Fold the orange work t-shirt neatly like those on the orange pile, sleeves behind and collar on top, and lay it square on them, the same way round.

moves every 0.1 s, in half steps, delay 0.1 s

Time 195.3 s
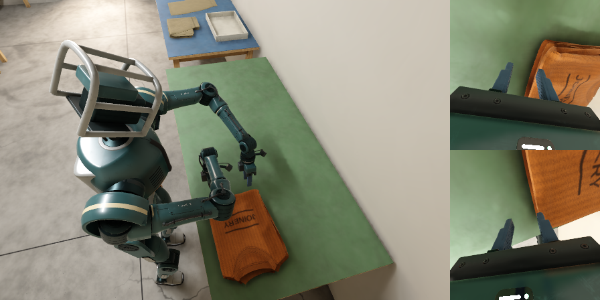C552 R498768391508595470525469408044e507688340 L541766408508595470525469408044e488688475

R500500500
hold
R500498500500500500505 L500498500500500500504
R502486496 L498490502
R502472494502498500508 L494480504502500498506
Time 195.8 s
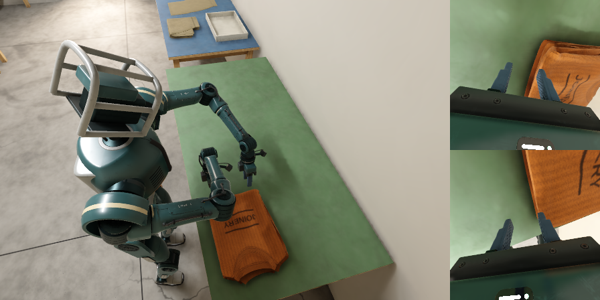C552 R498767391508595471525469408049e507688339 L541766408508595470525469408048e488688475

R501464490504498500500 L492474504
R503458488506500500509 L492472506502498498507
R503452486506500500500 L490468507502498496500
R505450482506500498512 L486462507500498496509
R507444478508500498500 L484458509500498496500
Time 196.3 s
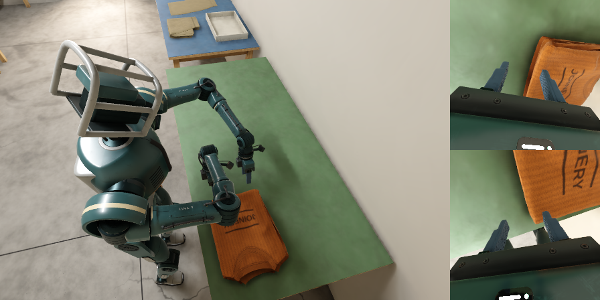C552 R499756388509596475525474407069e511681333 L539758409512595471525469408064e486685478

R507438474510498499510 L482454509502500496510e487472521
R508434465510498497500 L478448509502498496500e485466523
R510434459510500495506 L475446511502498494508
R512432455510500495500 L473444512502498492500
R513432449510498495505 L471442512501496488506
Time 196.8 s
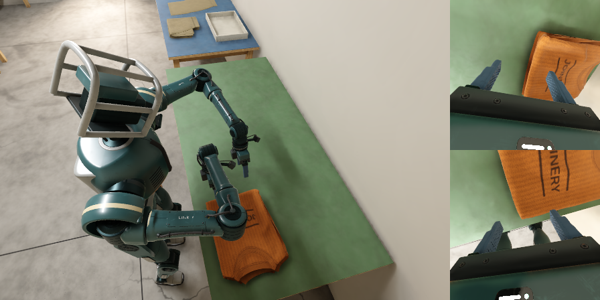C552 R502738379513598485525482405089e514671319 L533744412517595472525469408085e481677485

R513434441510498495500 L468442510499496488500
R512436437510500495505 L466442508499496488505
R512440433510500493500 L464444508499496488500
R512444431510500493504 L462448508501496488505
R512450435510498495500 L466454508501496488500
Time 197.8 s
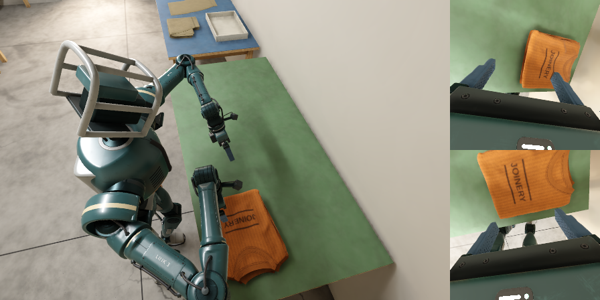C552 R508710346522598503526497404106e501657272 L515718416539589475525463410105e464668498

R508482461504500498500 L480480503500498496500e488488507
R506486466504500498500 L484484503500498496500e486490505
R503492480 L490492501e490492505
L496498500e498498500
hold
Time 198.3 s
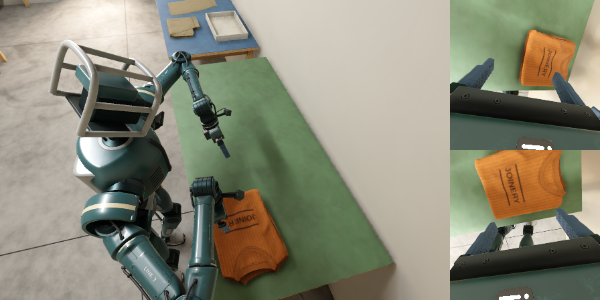C552 R509706338523597507526500404110e492657260 L511714416542587475525462411109e460666500

hold
hold
hold
hold
hold
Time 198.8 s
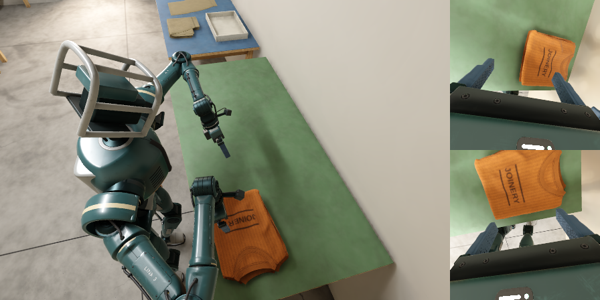C552 R509706338523597506526500404110e492657260 L511714417542587475525462411109e460666500

hold
hold
hold
hold
hold
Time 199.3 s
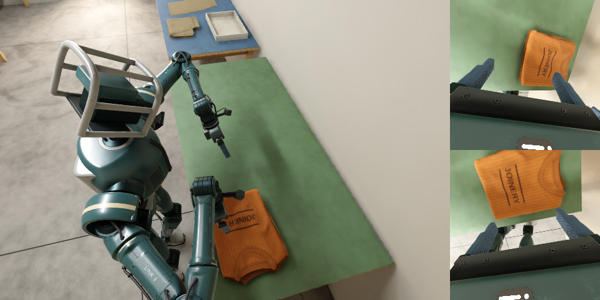C552 R509706338523597506526500404110e493657260 L511714417542587475525462411109e460666500

done
